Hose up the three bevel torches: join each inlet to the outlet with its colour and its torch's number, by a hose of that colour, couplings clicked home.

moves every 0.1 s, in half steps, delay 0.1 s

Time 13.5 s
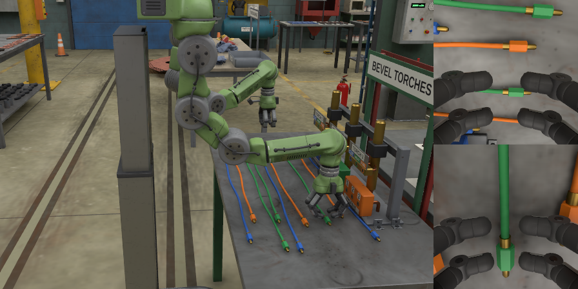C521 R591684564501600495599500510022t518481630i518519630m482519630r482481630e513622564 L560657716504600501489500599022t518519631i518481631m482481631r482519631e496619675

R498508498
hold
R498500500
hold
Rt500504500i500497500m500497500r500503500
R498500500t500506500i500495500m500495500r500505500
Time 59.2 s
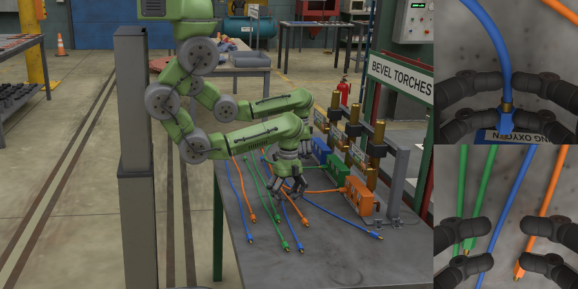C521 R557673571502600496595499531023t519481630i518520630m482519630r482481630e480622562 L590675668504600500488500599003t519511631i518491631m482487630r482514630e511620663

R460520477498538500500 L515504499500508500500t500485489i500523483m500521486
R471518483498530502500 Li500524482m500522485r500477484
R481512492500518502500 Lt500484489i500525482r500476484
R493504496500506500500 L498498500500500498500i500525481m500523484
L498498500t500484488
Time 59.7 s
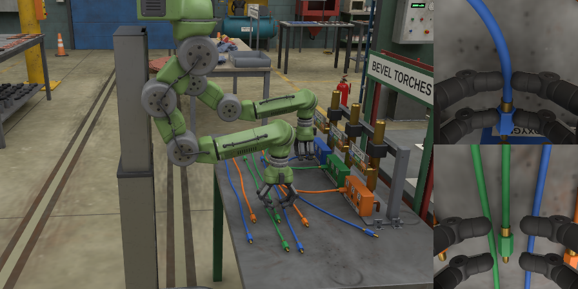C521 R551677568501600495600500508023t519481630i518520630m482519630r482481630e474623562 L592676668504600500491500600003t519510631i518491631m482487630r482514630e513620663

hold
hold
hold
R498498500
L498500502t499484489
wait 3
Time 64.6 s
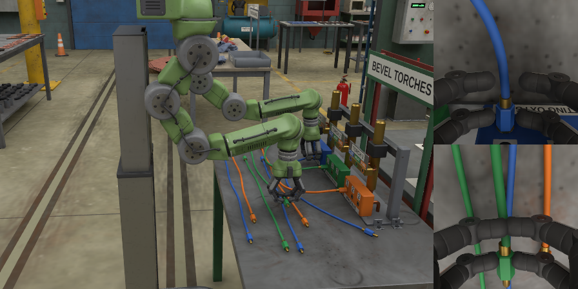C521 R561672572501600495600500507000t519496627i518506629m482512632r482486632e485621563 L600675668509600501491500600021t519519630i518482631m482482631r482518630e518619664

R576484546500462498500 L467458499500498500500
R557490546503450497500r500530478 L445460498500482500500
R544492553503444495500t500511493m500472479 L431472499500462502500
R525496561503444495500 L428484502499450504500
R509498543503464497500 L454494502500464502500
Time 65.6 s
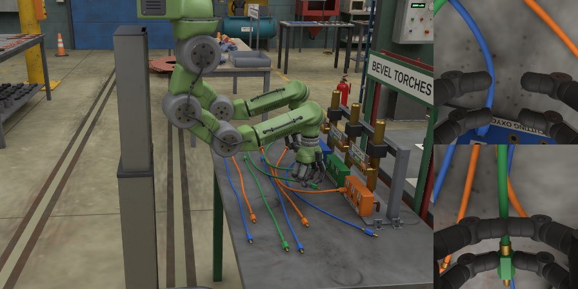C521 R581668591505600497585497552000t519496627i518505629m482512632r482487633e506618569 L586667669507600503463500593022t519519630i518481630m482481631r482520630e505621663

R496498499
hold
hold
R501498515 L491498502500492500500
R501498531500498500500 L483498504500482500500
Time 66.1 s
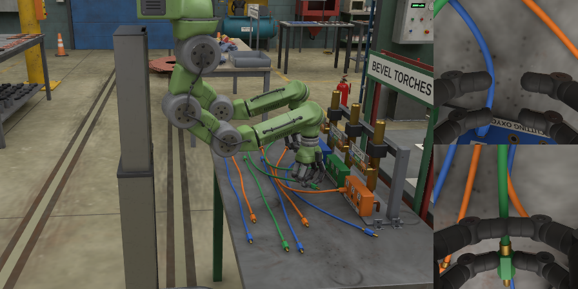C521 R581668591505600497585498553000t519496627i518505629m482512632r482487633e506618569 L585667669507600503463500593022t519519630i518481630m482481631r482520630e505621663

R500498547500488500500 L472498508500472500500
R498500553500474498500 L462502512500466502500
R500498553502466498500 L460502514500462502500
R499498549502462498500 L459504511500460500500
R502496546503460497500 L461504512500460500500
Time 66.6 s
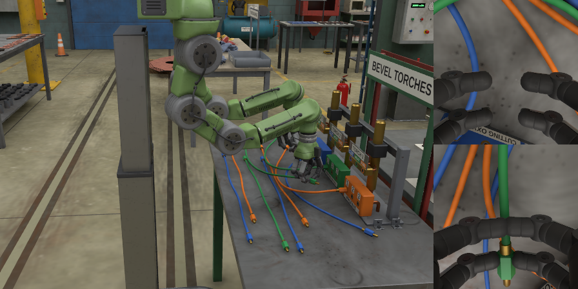C521 R582669602505600498576497565000t519496627i518505629m482512632r482487633e509618573 L578667671506600504442500581022t519519630i518481630m482481631r482520630e500622663

R502500546502460498500 L461504512500460500500
R504500546504460499500 L461506512500460502500
R506502546504460499500 L461506512500460502500
R508502545502460498500 L461506512500462502500
R511504543502460498500 L461508512500462500500
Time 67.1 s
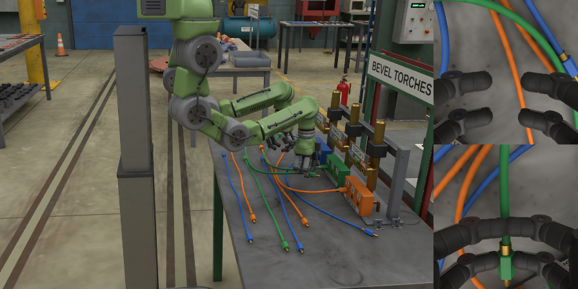C521 R583669616506600503545495589000t519496627i518505629m482513632r482487633e513616578 L568669674504600506415500552022t519519630i518481630m482481631r482520630e489622663

R514508540504462499500 L461510512498460500500
R518510539504462499500 L461510512498460500500
R525512534502460498500 L463512510500460502500
R528514531502460498500 L465516511500462502500
R529516525504464499500 L469520510500464500500
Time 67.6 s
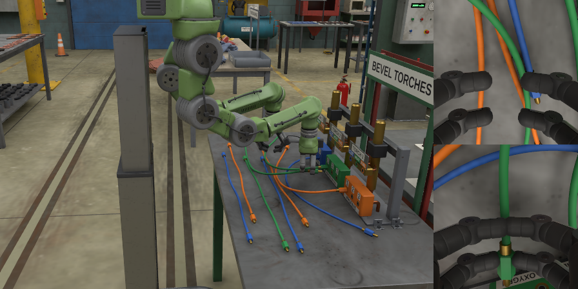C521 R589672626505600506511493599000t519496627i518505629m482513632r482487633e520614583 L558672678501600505402500520022t519519630i518481630m482481631r482520630e481622662

R527516518504470499500 L472520508500466500500
R526514512502480500500 L478518505500472500500
R523512507500490500500 L485514503500478500500
R516506503500496498500 L492508500500488500500
hold
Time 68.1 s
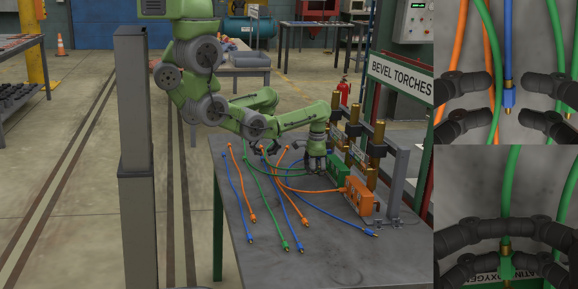C521 R596676631503600508492492599000t519496627i518505629m482512632r482487633e527611587 L553676680500600505400500494022t519519630i518481630m482481631r482520630e477623662

hold
hold
hold
R498500500
L498500498
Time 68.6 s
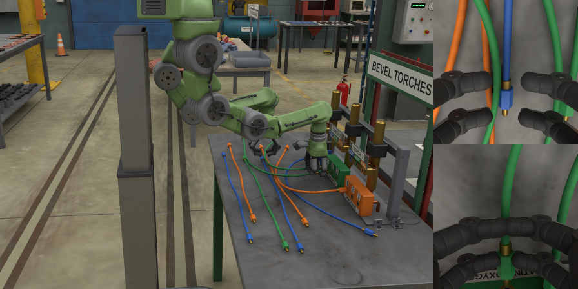C521 R596676631504600509491492599000t519496627i518505629m482512632r482487633e527612587 L553677679500600505400500494022t519519630i518481630m482481631r482520630e477623662

hold
hold
hold
R502496498 L498512498
R509496498 L498528498500502500500
R513498499 L497538497
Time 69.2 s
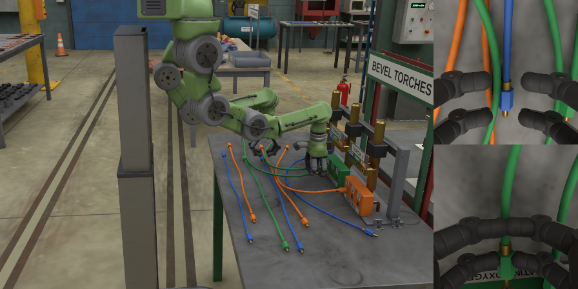C521 R596676631504600509492492599000t519496627i518505629m482512632r482487633e527611587 L553678679500600505400500494022t519519630i518481630m482481631r482520630e477623662

R512498501 L498536500
R510498500 L498528500
R508498500 L496520499
R506496499 L494512499
R506494499 L494510499i500499502
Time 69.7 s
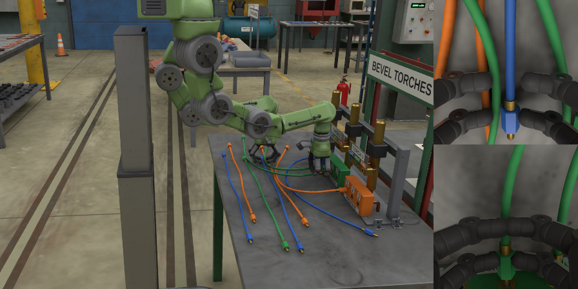C521 R600676631503600509492492599000t519496627i518505629m482512632r482487633e530610588 L553685679500600505400501495021t519519630i518482629m482482630r482520630e477625661

Rm500471478 Lm500499501
Li500499503
Li500498504
Lm500498502
L492510498t500497500i500500503m500501501r500498500
R508494500 L490512498t500495500i500503502m500504501r500495500
R513492499 L486514497
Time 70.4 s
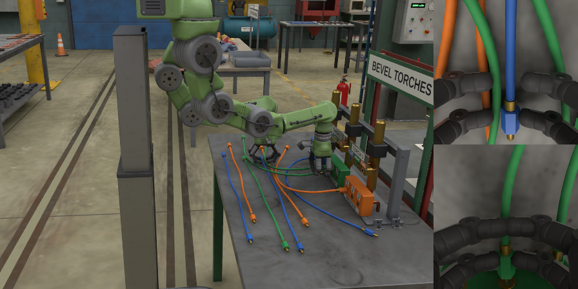C521 R600676631503600509492492599000t519496627i518505629m482512633r482487633e531609588 L553685679501600505400501495021t519519630i518482629m482482630r482519630e477625661

R516492500 Lt500496501i500498502m500505501r500501500
R518492500 L486516497m500500501
R520492500 Lt500497501m500500499
R520492500 Lt500497500m500499500
R518492500 Lt500497500
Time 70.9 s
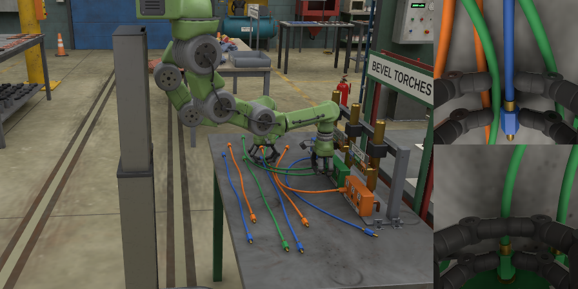C521 R602676631502600508492492599000t519496627i518505629m482512633r482487633e534607589 L552685679502600505400502495015t519512631i518480629m482481630r482519631e476625661

Lt500497500i500498502
R508492500 Lm500500501
R502492498 Lt500498500
R498492498 Lt500498500m500500501
R496492499
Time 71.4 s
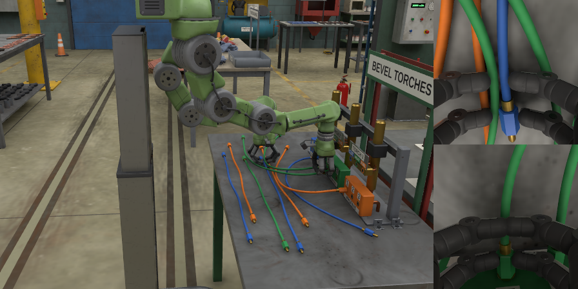C521 R603676631503600508492492599000t519496627i518505629m482512633r482487633e534607589 L552685679502600505400502495013t519509631i518480628m482481630r482519631e476625661

R496494499 Lt500498500m500499501
R496494499
Rr500530477
Lt500498500
hold
Ri500479484 Lt500501500
Lt500499497i500504500m500505498r500493497
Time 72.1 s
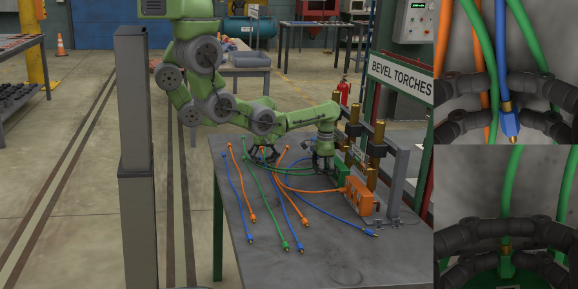C521 R603675631503600509491492599000t519496627i518505629m482512633r482487634e533608589 L552685679501600505400502495011t519507631i518480628m482481629r482520631e476625661

Lt499500500i500500503m500501502r500497500
L490512498t500498500i500499503m500503502r500495500
L490510498t500500499i500501502m500503500r500496499
L490510498t500499498i500503501m500504499r500495498e502508500
Re498496498 Lr500495497e502508500
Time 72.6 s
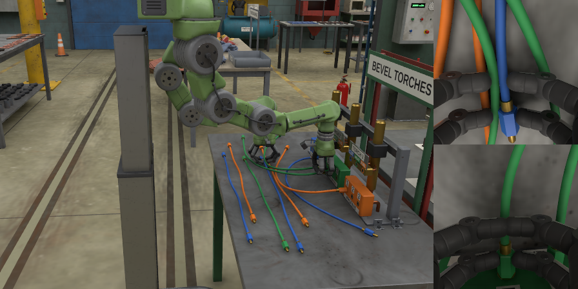C521 R603675631503600509491492599000t519496627i518505629m482512633r482487634e533608589 L553685679501600505400502495011t519508630i518481628m482481630r482517631e476625661

Li500504500m500505498r500495497
Lt500498499i500505500m500506498r500494497
Lt500497499i500505500m500507498r500493498
Lt500497498i500506499m500508497r500493497
Lt500496498i500507499m500509497r500492497
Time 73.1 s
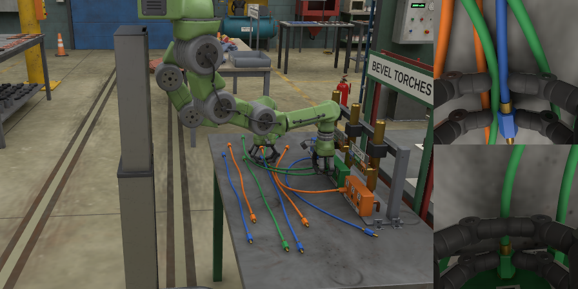C521 R603675631503600509492492599000t519496627i518505629m482512633r482487634e533607589 L553685679501600505400501495011t518508630i518481628m482482629r482515630e476626661

Lt500496497i500508498r500492496
Lt500495497i500509498m500510496r500491496
Lm500511495r500490495
Lt500494496i500510497m500512495r500490495
Li500511497r500490495
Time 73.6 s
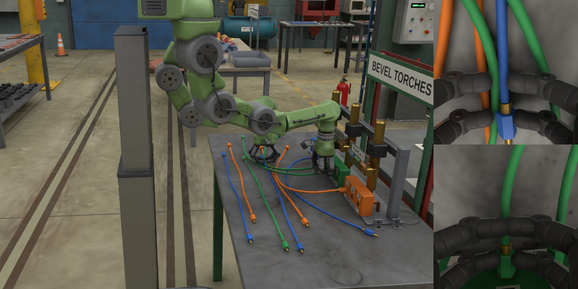C521 R603675631503600509492492599000t519496627i518505629m482512633r482487634e533607589 L553685679501600505400501495010t518508629i518481628m482482629r482514629e476626661

Lt500494496i500512496m500513494r500489495
Lt500493495m500514493
Li500513495m500515493r500489495
Lt500492495i500514495m500516492r500488495
Li500515494r500487494
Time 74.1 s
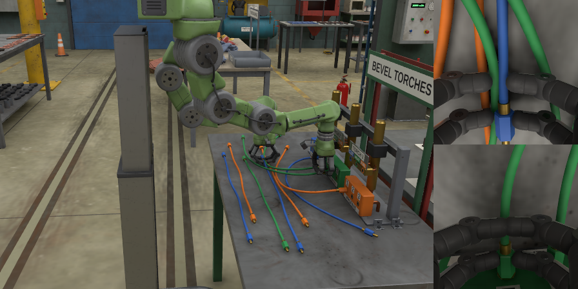C521 R603675631503600509492492599000t519496627i518505629m482512633r482487634e533607589 L553685679501600505400502495010t518507629i518481628m482482630r482513627e476626661

Lt500491494i500516493m500517491r500486494
Li500517493m500518490r500485493
Lt500490493i500517492m500519489
Li500518492m500520489r500484492
Lt500489492i500519491m500520488
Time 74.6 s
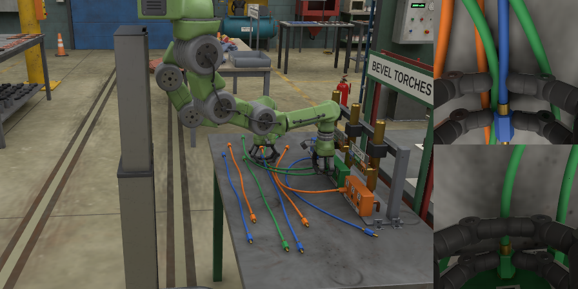C521 R603675631503600509492492599000t519496627i518505629m482512633r482487634e533607589 L553685679501600505400502495009t518507629i518482628m482482630r482513627e476626661

Lm500521487r500483491
Lt500488492i500520490m500522487
Lt500488491i500521489m500523486r500482490
Lt500487491i500522489
Lt500487490i500522488m500524485r500481490
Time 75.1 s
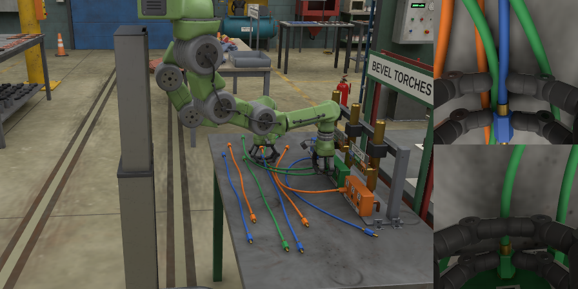C521 R603675631503600509492492599000t519496627i518505629m482512633r482487634e533607589 L552685679501600505400502494009t518507629i518482628m482482630r482512626e476626661

hold
Li500523488m500524484
hold
hold
Lm500523486
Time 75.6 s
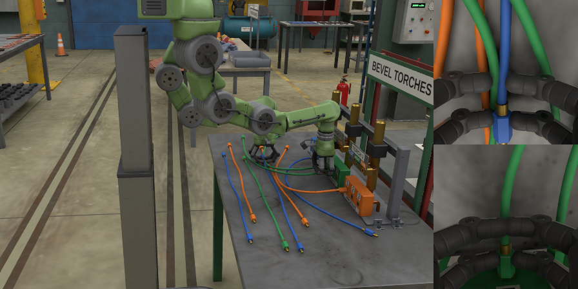C521 R603675631503600509492492599000t519496627i518505629m482512633r482487634e533607589 L553685679501600505400502494009t518507629i518482628m482485628r482512627e476626661

Lm500520489r500480488
hold
hold
hold
hold
Lm500521488
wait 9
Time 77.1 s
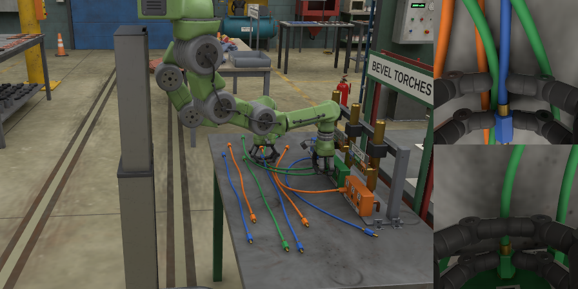C521 R603675631503600509492492599000t519496627i518505629m482512633r482487634e533607589 L553685679501600505400502494009t518507629i518482628m482485628r482512628e476626661

Rt500510494i500480485m500472479r500529479 L490490498
R498494500t500503497i500489491m500481485r500520485 L495468497501504504500
Rt500492502i500504499m500497494r500504494 L515436497502508500500t501486490i500523487r500480487
R498492498t500486504i500513502m500506498r500495497 L533420499500516500500
R498488498t500487504i500515502m500508497r500494497 L543434499500534498500t501485489i500523486
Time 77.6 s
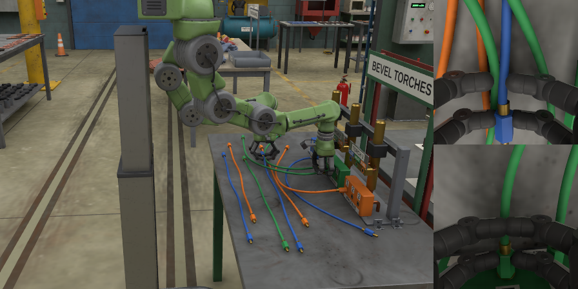C521 R603675631503600508492492599000t519492627i518506628m482513632r482486633e533607589 L554677679501600505400501498008t518507630i518483629m482485628r482512628e479623662

R497484497i500515503m500507498r500494498 L545462500500550498500t500485489
R485474493i500506501m500504500r500496500 L545480500498558498500
R470460485500502500500i500501500m500501500r500499500 L545486500498558498500m500522487
R441462469500518500500 L543490499498558498500
R421472450498536502500m500499500 L544490497499560496500r500479487
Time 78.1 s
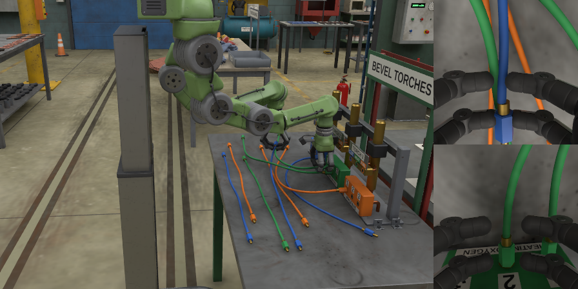C521 R599668629504600509493491599024t519481631i518520631m482520630r482480630e527609585 L566669679504600503409503542008t519507630i518482630m482486628r482512628e490622664

R421486429498550502500i500499500 L544490497499560496500
R439494415497556503500 L546494498498558498500i500524484
R456504404495558503500 L545504500497558497500
R467508400495560503500e474508478 L547510500497560497500e547506510
R471512399495560505500 L545516502497560497500
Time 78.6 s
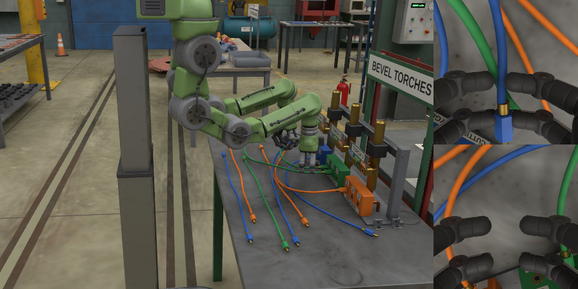C521 R585665612507600505532493594023t519481631i518519631m482519630r482481630e512615576 L577669679507600498438505578007t519506629i518483631m482485628r482511629e498622666

R474510398497560503500 L542518503498558500500
R474510398495560503500 L536516502498554500500t500487492
R472512397495560503500 L533516501498548498500
R472516397495560503500 L528516502498532498500
R473520400497560503500 L526516502498518498500
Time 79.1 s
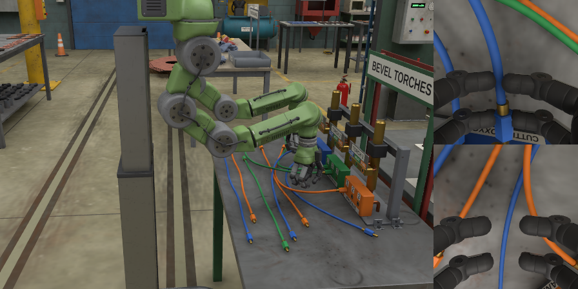C521 R578668584506600499579496561022t519481631i518519631m482519630r482481630e499619566 L588674680505600492486508599003t519504627i518484631m482485628r482511629e511621669

R476524407497556505500 L516508500500508500500
R478528415497552505500
R482532434497542503500
R485532456498532502500 L498498500500500498500
R491522477498518502500
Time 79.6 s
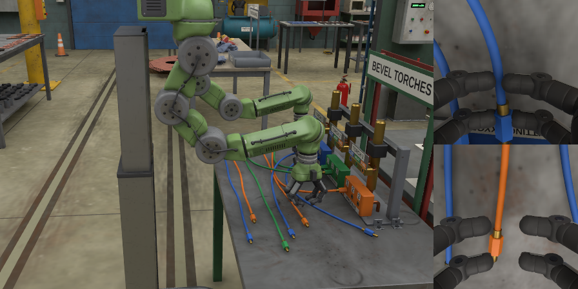C521 R573675563501600496598500522022t519481631i518519631m482519630r482481630e495622563 L591676680504600492491509599003t519504627i518484631m482485628r482511629e513621669

R495508493498508500500
hold
hold
hold
hold
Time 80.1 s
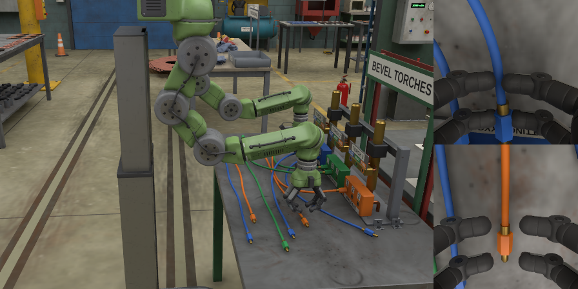C521 R572677562501600495599500516022t519481631i518519631m482519630r482481630e495623563 L591676680505600492491509599003t519504627i518484631m482485628r482511629e513621669

R498514500500502500500 L502506502492506498500
R498528500500504500500 L507512506486512499500r500479486
R498536500500504500500 L509510506488510499500
R498536500 L507504504
R498530500500502500500 L506500501
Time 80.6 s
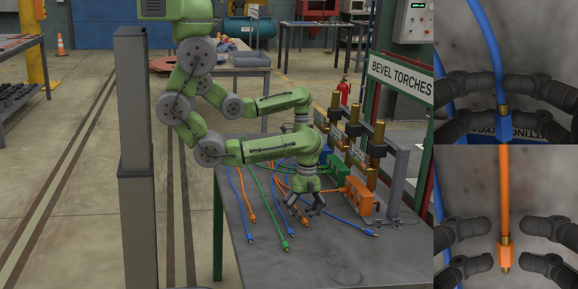C521 R572683562500600495599500514022t519481631i518519631m482519630r482481630e495624563 L593678680505599484497516599003t519504627i518484631m482485629r482511629e515620671

R496520499 L504498499
R496510499 L506496499
L508496500
L508496500
L506494499
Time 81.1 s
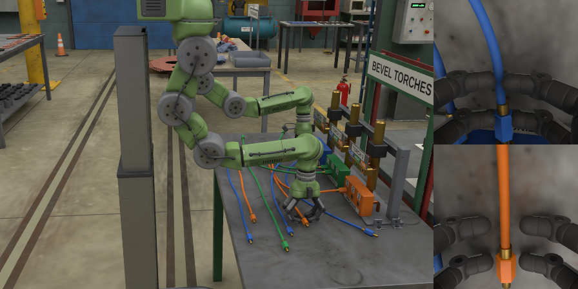C521 R572686562500600495599500513022t519481631i518519630m482519630r482481630e495625563 L595678681505599484497516599003t519504627i518484631m482485629r482511629e517619672

Rt499500500
hold
hold
hold
R498502500t500504500i500495500m500495500r500505500 L506494501
R498504500 L512490503m500523486
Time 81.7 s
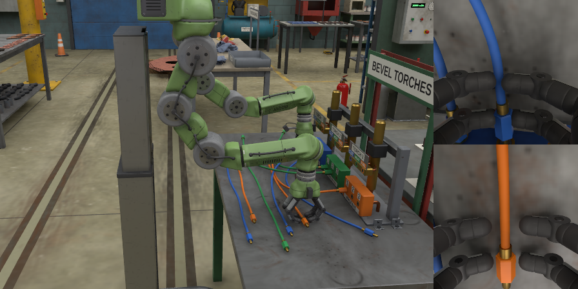C521 R572686562500600495599500513022t518481630i518519630m482519630r482481630e494625563 L596678681504599484497516599003t519504627i518484631m482485629r482511629e518619672

Rr500505500 L516490502
Rt501503501i500496501m500500501r500501500 L518492502
Ri500496501m500501500 L518494502
Rt500502501i500496501r500499500 L518492500
Rt500503500i500495500 L516492500
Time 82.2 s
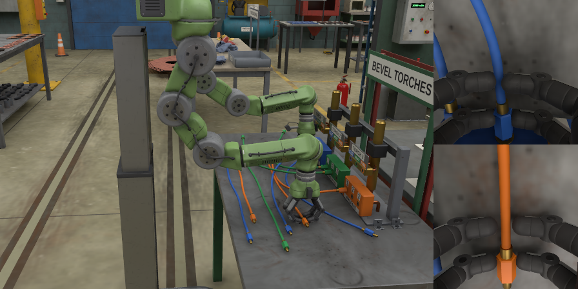C521 R572686562501600495599500513010t519487630i518513630m482516631r482484631e495625563 L598677681504599484497516599003t519504627i518484631m482485629r482511629e521617672

Rt500503500i500495500 L512494501
Rt500503500i500495500 L506492499
Rt500504500i500495500 L500492500
Rt500502498i500495497m500495497r500506497 L496494499
Rt500508494i500486491m500485492r500515491 L496494499
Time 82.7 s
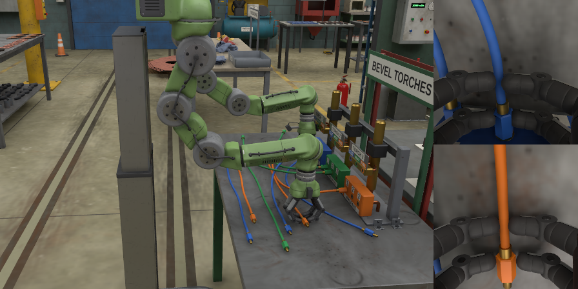C521 R572686562500600495599500513005t518488631i518510631m482517631r482483631e495625563 L599677681504599485497516599003t519504627i518484631m482485629r482511630e521617672

Rt500514490i500479484m500477486r500523485
Rt500515490i500477483m500477485r500523485
Rm500478486 L496494499
Rr500522487
Rt500514492i500479486m500479488r500520489
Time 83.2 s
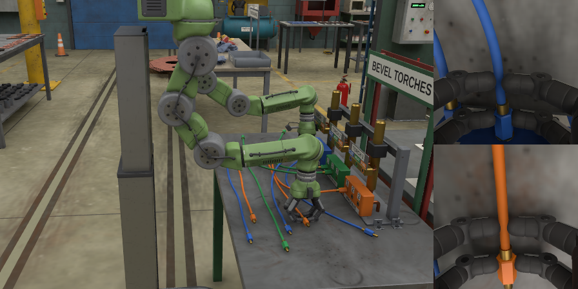C521 R572687562500600495599500513004t519489629i518509629m482514629r482487628e495625563 L598677681504599484497516599003t519504627i518484631m482485629r482511630e520617672

Rt500511494i500482489m500483491r500517491
Rt500509495i500485492m500486493r500513494
Rt500506497i500489495m500490496r500510496
Rt500504498i500493497m500494498r500506498
R496488499t500503499i500495498m500496499r500504499 Lt500492495i500519487m500520488r500482487
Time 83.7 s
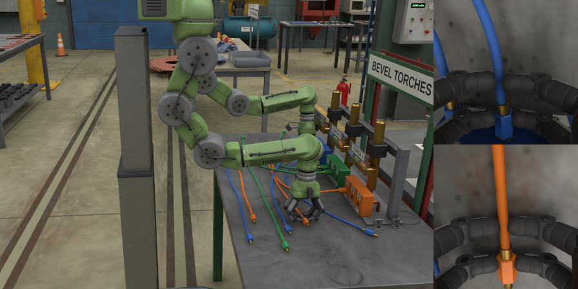C521 R572687562501600495599500513004t519489630i518509630m482514629r482486629e494625563 L598677681504599484497516599003t519504627i518484631m482485629r482511630e520617672

R498468500 L498494500t500502500i500509494m500510495r500493495
R505446505500492498500 Lt500513503i500499499m500499500r500505500
R512430513500478498500i500494497 L498494500t500515504i500496500m500496501r500508501
R518436520500464498500 L498492500t500515504m500495501r500507500
R521456525500452498500e522476503 L498490500t500506501m500496501
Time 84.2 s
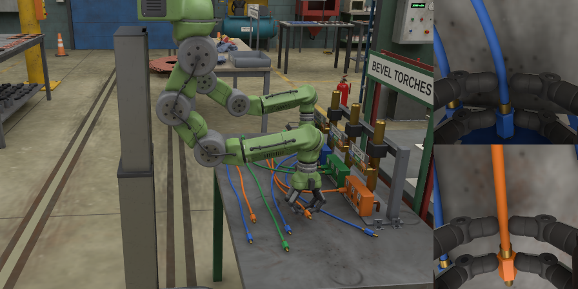C521 R573677563502600495598499520005t519488630i518509631m482514630r482486630e495623563 L599676681505599485497516599013t519514629i518485630m482484630r482515630e520617672

R525474528502446498500 L488478499t500501500r500502500
R528482529502444498500m500495498r500505498 L476462499m500500501
R528486531503442497500t500504498m500494498r500506498 L452460495500488500500r500499500
R528486533503442497500t500505497i500492496m500494497r500507497 L432466493502472500500m500501500
R526490530503444497500i500491495m500493497r500508496 L417480494504456501500
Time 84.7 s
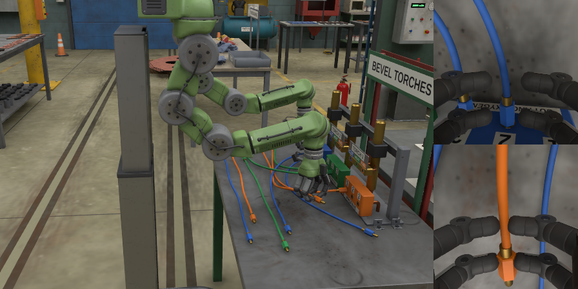C521 R581670571505600499575497566005t519488631i518509631m482514630r482486630e502618565 L592669680506599485491515598022t519519630i518481631m482481631r482519630e512618670

R528490531505444497500t500506497m500492496r500509496 L419488494505448503500
R531498527504444499500t500507496i500490494m500491495r500509495 L423498495505444503500
R534508522504444499500i500489494m500490495r500510495 L427504498503442503500
R538516515502444498500i500488493r500511494 L427508498503442505500
R537518510504444499500t500508495i500487492m500489494 L426508500503442505500
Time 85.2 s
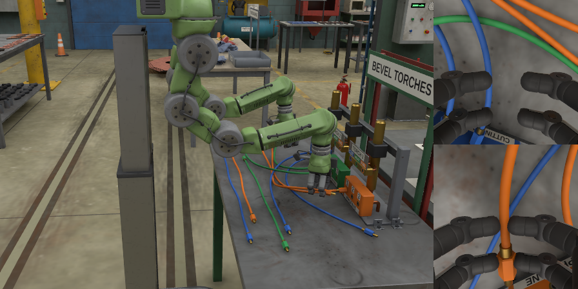C521 R589670578505600505534494594004t519489630i518509631m482514630r482486630e511616566 L573667680511599494447511584022t519519630i518481631m482481631r482519630e491622665

R535518508504446499500m500488494r500512494 L426508500505444505500
R532518505504452499500t500509494i500486491m500487493r500513493 L426508500503444505500
R528516504502464498500i500485491r500514493 L427508498503444505500
R527516506500478498500t500510494i500484490m500486492r500515492 L426510500503442507500
R520510504500490498500m500485492 L428512500503444507500
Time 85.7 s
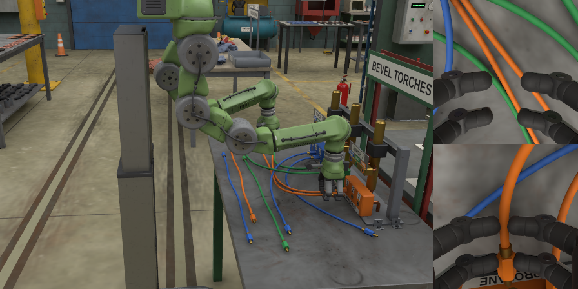C521 R598675580503600509494491599004t519489630i518509630m482514630r482486630e521615567 L554670680508600502412506548022t519519630i518481631m482481631r482519630e474622661

R508504502t500511493i500483489m500484491r500516491 L428514500501444506500
Ri500482488m500483490r500517490 L433516499501446506500
Rt500512493i500481488 L436518500501448506500
Rt499512492i500480487m500482489r500518489 L449522501501456504500
R498498500500498500500t499513492m500481488r500519489 L463522500501466504500
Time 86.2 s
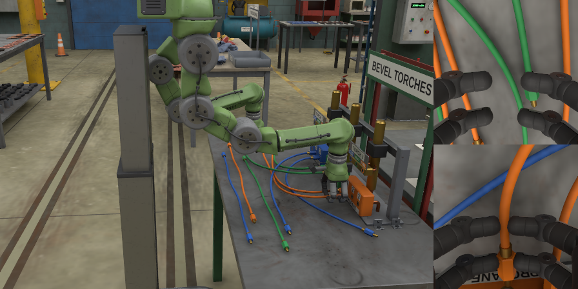C521 R600676581503600509491491599004t519489630i518509630m482513630r482486630e522615567 L537674680501600505400501502022t519519630i518481631m482481631r482519630e462620658

R500498500500500500500t500513491i500479486r500520488 L500500500500500500500
R500500500t500514491i500478485m500480487
Rt500514490m500479486r500521487
Rt500515490i500477484
Ri500476483m500478485r500522486
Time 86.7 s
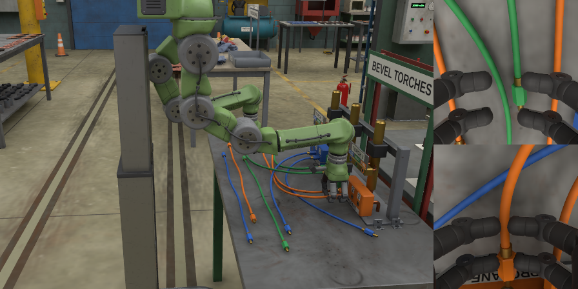C521 R601676581503600509492491599004t518489630i518509630m482513630r482487629e522615567 L537674680501600505400501500022t519519630i518481631m482481631r482519630e462620658

Rt500516489m500477484r500523485
Ri500475482 L498498500
hold
hold
Re502498500 Le502514500
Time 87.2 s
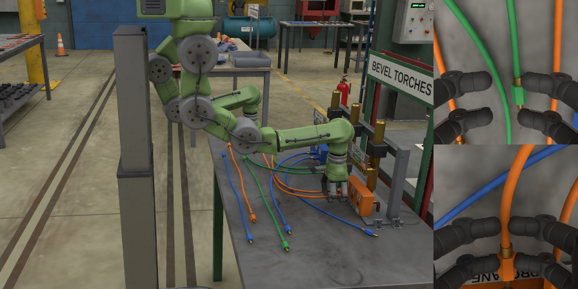C521 R600676581503600509492491599004t518490630i518509630m482513630r482487629e522615567 L537674680501600505400501500022t519519630i518481631m482481631r482519630e462620658

hold
R492490498 L508498500500498500500
R486480499 L524494503500496500500
R474468498 L530492503500492500500
R460460497 L524488503500490500500
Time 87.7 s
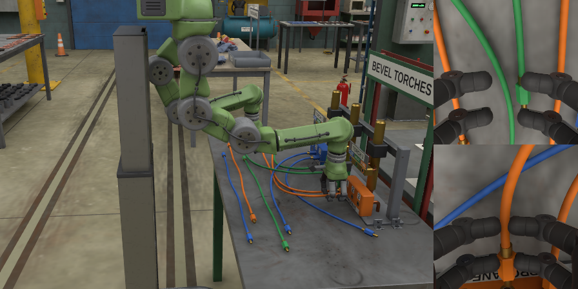C521 R599674581503600509492491599004t518490630i518509630m482513630r482487629e520614567 L539674680501600505400501499022t519519630i518481631m482481631r482519630e465621658

R462472496 L496494501500490502500
R496498499500500500500 L498498500500500500500
hold
hold
R500500500
